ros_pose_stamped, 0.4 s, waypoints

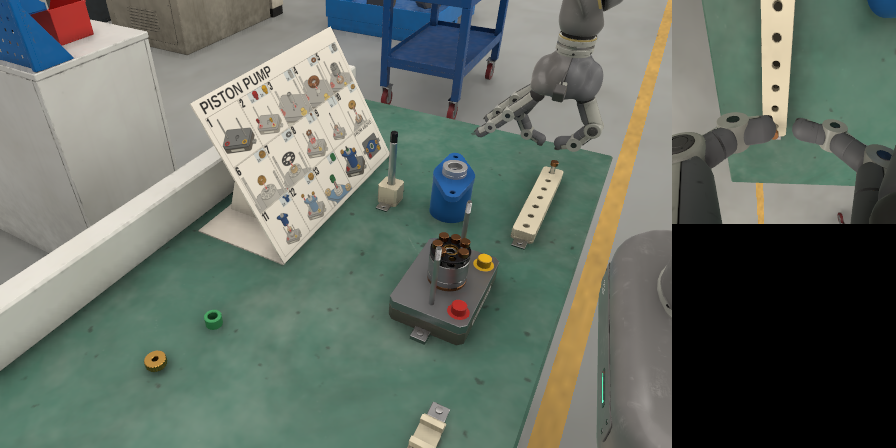R 231 -543 116, 0 0 -100, 99 -15 0, 14, tips 0 -20 158, 30 123 159, 0 18 160, -30 124 157. Base. Camera 270 418 609, 30 -73 -61, -93 -37 -1
pose: {position: {x: 0.2314, y: -0.5429, z: 0.1164}, orientation: {x: -0.757, y: -0.653, z: -0.002, w: 0.002}}
gripper: {position: 0.0142}
thumb: {thumb_x: 0.0000, thumb_y: -0.0196, thumb_z: 0.1582}
index: {index_x: 0.0303, index_y: 0.1229, index_z: 0.1587}
middle: {middle_x: 0.0000, middle_y: 0.0178, middle_z: 0.1603}
ring: {ring_x: -0.0303, ring_y: 0.1245, ring_z: 0.1568}
base: {forward: 0.0000, left: 0.0000, turn_left: 0.000}

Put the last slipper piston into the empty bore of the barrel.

pose: {position: {x: 0.2120, y: -0.6016, z: 0.0838}, orientation: {x: -0.760, y: -0.650, z: 0.002, w: -0.001}}
gripper: {position: 0.0148}
thumb: {thumb_x: 0.0000, thumb_y: -0.0194, thumb_z: 0.1583}
index: {index_x: 0.0303, index_y: 0.1253, index_z: 0.1564}
middle: {middle_x: 0.0000, middle_y: 0.0180, middle_z: 0.1602}
ring: {ring_x: -0.0303, ring_y: 0.1239, ring_z: 0.1574}
